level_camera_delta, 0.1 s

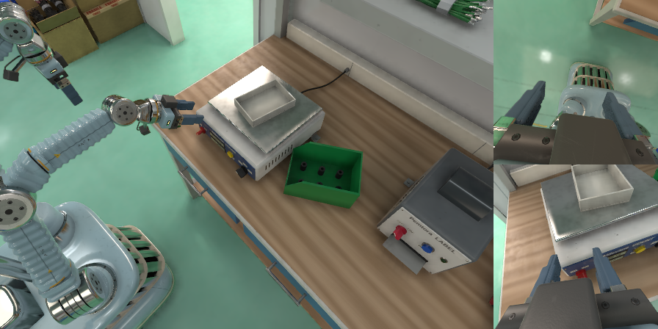R -182 670 581, 71 55 43, 51 1 -86, 53. L -566 620 629, 0 100 0, 74 0 -68, 94. Camera 806, -3 86 50, 100 3 0

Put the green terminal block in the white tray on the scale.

R452525513499501501500 L500500500500500500500
